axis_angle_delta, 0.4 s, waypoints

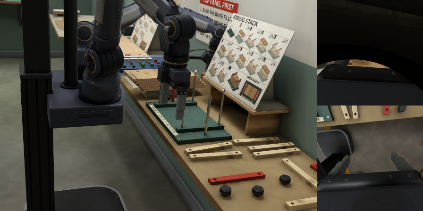R 182 -568 215, 0 0 -100, 0 -100 0, 110. L 653 86 87, 0 0 -100, 8 -100 0, 89. Base. Camera -208 -1500 606, 33 87 -36, 94 -32 8

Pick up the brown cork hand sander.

right rotation: -0.22 -0.97 0.03 0.1
left position: -2.8 0.1 5.6; rotation: 0.55 0.54 0.64 0.1; gripper: 7.9
base: 0.0 0.0 0.0
